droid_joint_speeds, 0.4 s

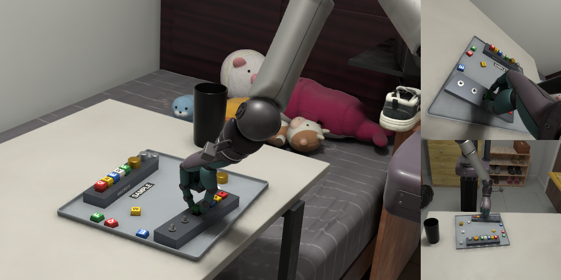R joints 8 56 37 117 54 -45 -49, 495 154 49, -1 0 -100, 100 -7 -1, 5, tips 15 32 125, 15 62 125, 6 44 71, -10 41 63, -22 39 57. Torso joints 812. Base. Camera -109 1058 675, 49 -77 -41, -83 -56 5

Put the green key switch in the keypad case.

[-0.01, 0.04, -0.01, -0.01, -0.03, -0.01, 0.03, 1.00, 0.000, 0.000, 0.000, 0.000, 0.000, 0.000, 0.000, 0.000, 0.000, 0.000, 0.000, 0.000, 0.000, 0.000, 0.000, 0.000, 0.000, 0.000, 0.000]
